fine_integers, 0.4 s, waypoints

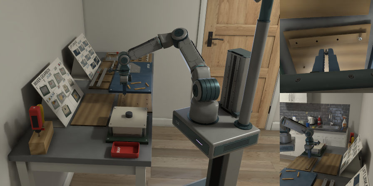R 319 -466 82, 0 0 -100, -43 -90 0, 8. Base. Camera 901 1014 842, -38 -82 -44, -91 42 1
31950,-46578,8162,30654,-6865,-68,803,0,0,0

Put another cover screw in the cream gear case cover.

33954,-32063,10841,30684,-6857,-86,3,0,0,1
